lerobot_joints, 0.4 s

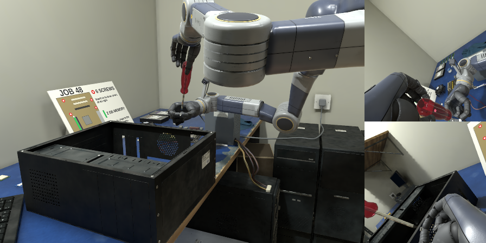R joints 69 33 -48 71 106 -77 -3, 512 -264 192, 0 98 -18, 100 1 5, 0, tips 18 36 106, 19 52 108, 7 44 68, -10 41 61, -21 40 55. L joints 9 88 -73 83 88 -44 -11, 479 -194 363, 21 -40 -89, -11 90 -43, 22, tips 15 -29 124, 20 -69 125, 3 -65 125, -13 -62 121, -28 -65 109. Torso joints 669. Base. Camera 416 705 411, 9 -97 -24, -100 -9 -2
{"right_j1.pos": 68.9, "right_j2.pos": 32.9, "right_j3.pos": -48.2, "right_j4.pos": 71.3, "right_j5.pos": 106.3, "right_j6.pos": -77.1, "right_j7.pos": -2.7, "right_grip.pos": 0, "right_thumb_x.pos": 17.6, "right_thumb_y.pos": 36.4, "right_thumb_z.pos": 105.6, "right_index_x.pos": 19.0, "right_index_y.pos": 52.2, "right_index_z.pos": 108.1, "right_middle_x.pos": 6.8, "right_middle_y.pos": 44.0, "right_middle_z.pos": 67.9, "right_ring_x.pos": -10.3, "right_ring_y.pos": 40.9, "right_ring_z.pos": 60.7, "right_little_x.pos": -21.2, "right_little_y.pos": 39.8, "right_little_z.pos": 54.9, "left_j1.pos": 9.0, "left_j2.pos": 88.3, "left_j3.pos": -73.0, "left_j4.pos": 83.5, "left_j5.pos": 87.7, "left_j6.pos": -43.5, "left_j7.pos": -10.9, "left_grip.pos": 23, "left_thumb_x.pos": 14.7, "left_thumb_y.pos": -29.5, "left_thumb_z.pos": 124.0, "left_index_x.pos": 19.9, "left_index_y.pos": -68.7, "left_index_z.pos": 124.6, "left_middle_x.pos": 3.0, "left_middle_y.pos": -65.1, "left_middle_z.pos": 124.9, "left_ring_x.pos": -12.9, "left_ring_y.pos": -62.2, "left_ring_z.pos": 121.4, "left_little_x.pos": -27.9, "left_little_y.pos": -65.0, "left_little_z.pos": 108.9, "t1.pos": 669.4, "forward.pos": 0.0, "left.pos": 0.0, "turn_left.pos": 0.0}

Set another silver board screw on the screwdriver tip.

{"right_j1.pos": 68.9, "right_j2.pos": 32.9, "right_j3.pos": -48.2, "right_j4.pos": 71.3, "right_j5.pos": 106.3, "right_j6.pos": -77.1, "right_j7.pos": -2.7, "right_grip.pos": 0, "right_thumb_x.pos": 17.8, "right_thumb_y.pos": 38.2, "right_thumb_z.pos": 105.0, "right_index_x.pos": 19.6, "right_index_y.pos": 49.2, "right_index_z.pos": 106.0, "right_middle_x.pos": 6.8, "right_middle_y.pos": 44.1, "right_middle_z.pos": 68.1, "right_ring_x.pos": -10.4, "right_ring_y.pos": 41.1, "right_ring_z.pos": 60.7, "right_little_x.pos": -21.1, "right_little_y.pos": 40.3, "right_little_z.pos": 54.5, "left_j1.pos": 9.0, "left_j2.pos": 87.6, "left_j3.pos": -73.2, "left_j4.pos": 83.4, "left_j5.pos": 87.5, "left_j6.pos": -43.2, "left_j7.pos": -11.3, "left_grip.pos": 8, "left_thumb_x.pos": 20.1, "left_thumb_y.pos": -65.5, "left_thumb_z.pos": 108.0, "left_index_x.pos": 19.9, "left_index_y.pos": -41.1, "left_index_z.pos": 113.8, "left_middle_x.pos": 4.5, "left_middle_y.pos": -54.5, "left_middle_z.pos": 120.2, "left_ring_x.pos": -12.9, "left_ring_y.pos": -62.6, "left_ring_z.pos": 121.4, "left_little_x.pos": -27.8, "left_little_y.pos": -65.6, "left_little_z.pos": 108.9, "t1.pos": 669.4, "forward.pos": 0.0, "left.pos": 0.0, "turn_left.pos": 0.0}
